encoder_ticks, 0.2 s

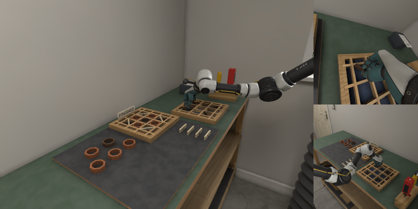R joints 23 38 70 5 -76 71, 481 -610 42, 13 6 -99, 20 -98 -3, 1, tips 16 40 124, 21 57 124, 3 55 124, -10 40 66, -21 39 59. Torso joints 396. Base. Camera 776 415 469, -9 -93 -36, -99 11 -2
2315,2480,2844,2104,1181,2853,1,16,40,124,21,57,124,3,55,124,-10,40,66,-21,39,59,396,0,0,2048

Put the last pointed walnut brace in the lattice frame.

2369,2454,2783,2059,1151,2801,0,16,55,119,21,50,121,4,49,121,-10,40,66,-21,40,59,396,0,0,2048
